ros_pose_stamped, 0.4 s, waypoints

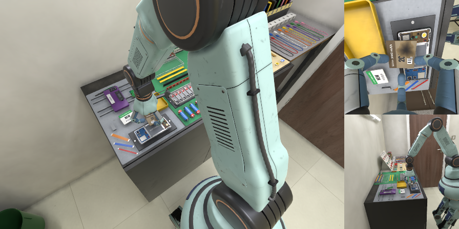R 405 28 50, -1 0 -100, -79 61 1, 51, tips 0 -38 139, 31 21 137, -21 12 133. Camera 29 169 643, 47 -33 -82, -57 -82 0
pose: {position: {x: 0.4052, y: 0.0276, z: 0.0497}, orientation: {x: 0.441, y: -0.897, z: -0.004, w: 0.003}}
gripper: {position: 0.0507}
thumb: {thumb_x: 0.0000, thumb_y: -0.0384, thumb_z: 0.1395}
index: {index_x: 0.0307, index_y: 0.0207, index_z: 0.1370}
middle: {middle_x: -0.0213, middle_y: 0.0123, middle_z: 0.1326}

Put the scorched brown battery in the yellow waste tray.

pose: {position: {x: 0.4847, y: -0.0174, z: 0.0461}, orientation: {x: 0.290, y: -0.957, z: 0.000, w: 0.005}}
gripper: {position: 0.0348}
thumb: {thumb_x: 0.0000, thumb_y: -0.0287, thumb_z: 0.1362}
index: {index_x: 0.0241, index_y: 0.0096, index_z: 0.1329}
middle: {middle_x: -0.0212, middle_y: 0.0123, middle_z: 0.1326}
